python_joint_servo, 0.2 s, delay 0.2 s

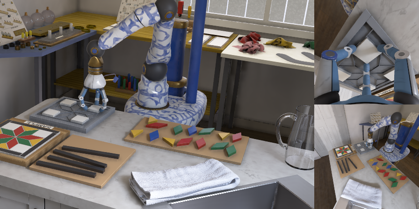R joints -42 27 -89 135 36 51 -85, 301 -175 36, 0 0 -100, 97 23 0, 59, tips 0 -37 147, 33 19 147, -32 18 147. Torso joints 524. Base. Camera 1986 664 789, -88 -29 -36, -34 94 7
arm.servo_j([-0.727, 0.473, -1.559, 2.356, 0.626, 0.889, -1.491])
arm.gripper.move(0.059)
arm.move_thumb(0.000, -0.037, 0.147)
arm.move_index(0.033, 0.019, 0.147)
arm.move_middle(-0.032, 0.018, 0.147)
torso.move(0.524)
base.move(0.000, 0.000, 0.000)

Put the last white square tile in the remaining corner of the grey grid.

arm.servo_j([-0.727, 0.473, -1.558, 2.356, 0.627, 0.888, -1.490])
arm.gripper.move(0.061)
arm.move_thumb(0.000, -0.038, 0.147)
arm.move_index(0.034, 0.020, 0.147)
arm.move_middle(-0.034, 0.019, 0.147)
